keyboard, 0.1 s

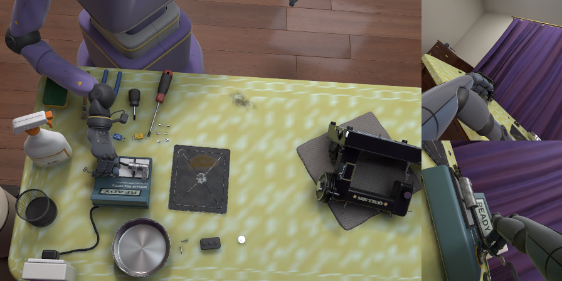R -209 1247 355, -32 68 -66, 38 -54 -75, 0, tips 44 84 66, 26 41 107, 7 41 107. L 277 1139 871, -52 4 -85, -82 22 52, 83, tips 17 11 104, 26 -92 107, 7 -92 107. Camera 1302, 7 94 34, 100 -7 0

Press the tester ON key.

R> f1
